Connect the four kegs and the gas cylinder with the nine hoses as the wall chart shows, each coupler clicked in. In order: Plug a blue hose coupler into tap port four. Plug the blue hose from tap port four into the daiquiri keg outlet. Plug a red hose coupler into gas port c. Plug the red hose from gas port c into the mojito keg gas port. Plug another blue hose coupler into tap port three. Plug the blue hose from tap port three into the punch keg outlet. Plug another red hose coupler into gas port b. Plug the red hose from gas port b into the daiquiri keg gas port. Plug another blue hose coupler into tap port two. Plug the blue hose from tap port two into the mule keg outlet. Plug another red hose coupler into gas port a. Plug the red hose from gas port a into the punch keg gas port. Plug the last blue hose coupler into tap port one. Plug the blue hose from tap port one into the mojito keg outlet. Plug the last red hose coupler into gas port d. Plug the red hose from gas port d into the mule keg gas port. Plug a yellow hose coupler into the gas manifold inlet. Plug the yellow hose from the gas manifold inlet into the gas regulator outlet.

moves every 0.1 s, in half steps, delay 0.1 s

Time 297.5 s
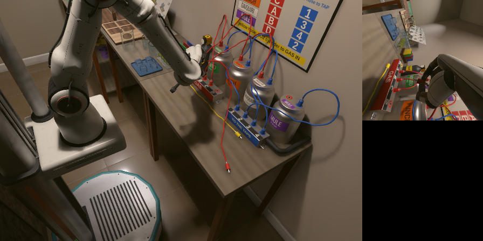C546 R535661496560558555451473583001t525550654i526581656m509564589r486561579l469559572e459550414

R591552530504464451500
R568554537506468459500
R546548535503476469500
R527530524504486479500
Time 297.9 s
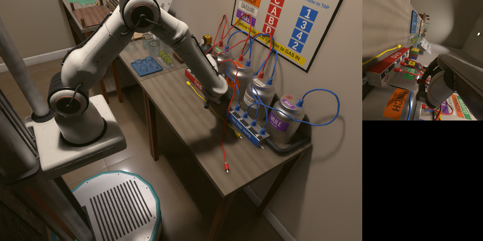C546 R553671503559535572425492566001t525550654i526581656m509564589r486561579l469559572e479569418

R509512511
hold
Rt501513494i502487493m500501499
Rt501509497i502491496m500501498r500501498l500501499
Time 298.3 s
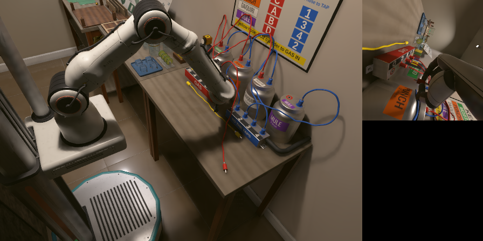C546 R556674505559530575422496562001t525550654i526581656m509564589r486561579l469559572e481572419

Rt500508498i501492497r500501499
Rm500499500l500500501
Rm500500501l501499501
hold
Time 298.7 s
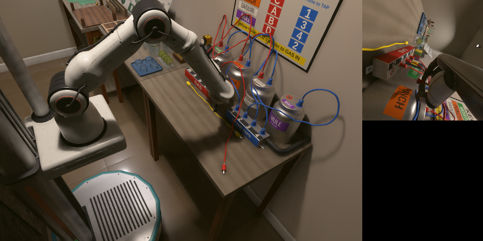C546 R556674505559531575422496563002t525549655i526582657m509564588r486562579l468560572e481572419

hold
R500518500497500500500
R501548502496500501500
R501570502495500504500r499499500
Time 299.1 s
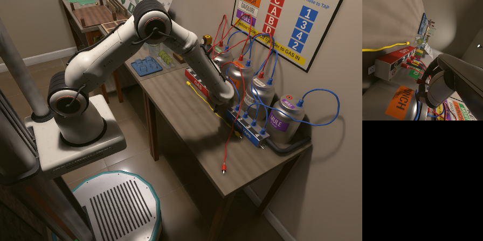C546 R556679506559532574422497563002t524549655i525582657m509564589r486562579l469559572e483575420

R500576500495500504500t501508497
R499558498i502491496
R499534498t501510496i502490495
R497516497498502501500t501511495i502488494
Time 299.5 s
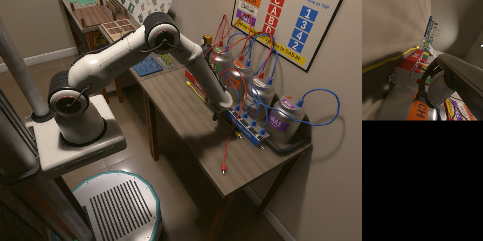C546 R556692506558534574422497562002t524549655i526582657m509564589r485561579l469559572e488583422

R497510497t500507497i501492496r500501500
R499508498t501507497
R500510500
R499506498
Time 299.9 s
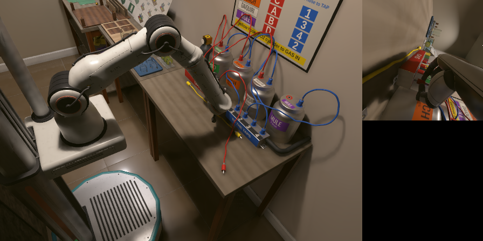C546 R556694506558535573422497563003t524549655i526582657m509564589r485562579l469559572e488584422

hold
Rt501509496i502491495
Rt501510496i502489495
Rt501512495i502488494
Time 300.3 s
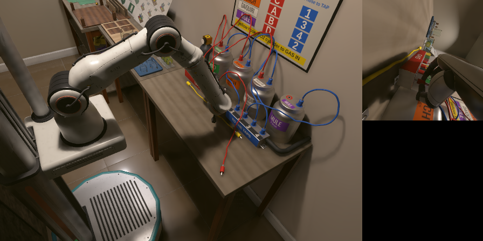C546 R556695506558535573422497563002t524549655i526582657m509564589r485562579l469559572e488585422

Rt502514494i503486493
hold
Rt502515493i503485492
R499502498t502517492i503483490
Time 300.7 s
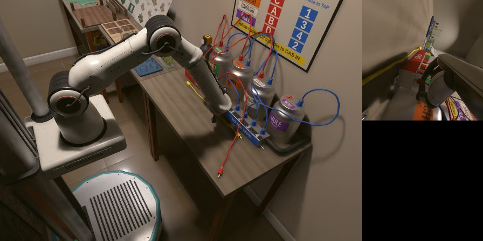C546 R556694506558535573422497563002t524550654i526582657m509564589r485562579l469559572e488585422

R499506498
R500508497
R499510496
R501510494
